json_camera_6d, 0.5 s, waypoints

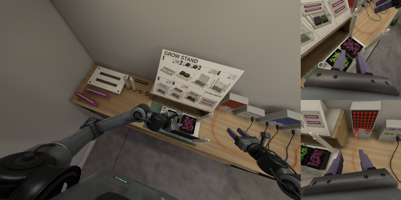R 497 182 625, 0 -40 92, 100 0 0, 50. L 168 126 627, 70 13 70, 19 92 -36, 34. Base. Head 20 69. Camera 853, 0 -36 -93
{"right": {"position": [0.497, 0.182, 0.625], "rotation": [0.001, -0.916, -0.402, 1.000, 0.000, 0.001], "gripper": 0.050}, "left": {"position": [0.168, 0.126, 0.627], "rotation": [0.689, -0.381, -0.617, 0.188, 0.916, -0.355], "gripper": 0.034}, "base": [0.000, 0.000, 0.000], "head": [0.350, 1.199]}

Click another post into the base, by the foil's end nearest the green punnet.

{"right": {"position": [0.497, 0.182, 0.625], "rotation": [0.000, -0.916, -0.402, 1.000, 0.000, 0.000], "gripper": 0.050}, "left": {"position": [0.022, 0.010, 0.680], "rotation": [0.597, -0.614, -0.516, 0.542, 0.783, -0.305], "gripper": 0.040}, "base": [0.000, 0.000, 0.000], "head": [0.350, 1.199]}
